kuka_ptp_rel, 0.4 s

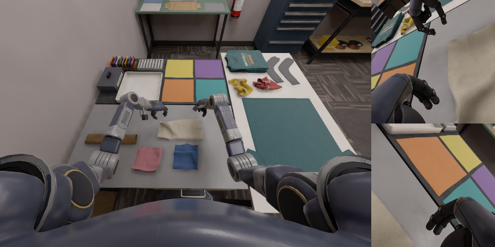R joints 0 26 -13 67 10 -61 -10, 574 -105 847, -8 -3 -100, 94 34 -9, 31, tips 15 23 125, 23 70 126, 6 70 125, -10 40 66, -21 39 59. L joints 33 33 -44 64 54 -69 -62, 544 162 852, 1 0 -100, -49 87 0, 40, tips 15 -19 125, 24 -74 125, 6 -74 125, -10 -40 66, -22 -39 59. Torso joints 686. Base. Head 0 60. Camera 101 1 1531, 50 0 -87, 0 -100 0

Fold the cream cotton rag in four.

R: PTP_REL {A1 0.01, A2 -0.06, A3 0.00, A4 0.11, A5 -0.02, A6 -0.03, A7 0.01}
R: GRIP(31.1)
L: PTP_REL {A1 -1.75, A2 3.51, A3 -0.01, A4 -3.86, A5 4.40, A6 -3.98, A7 -7.78}
L: GRIP(40.0)
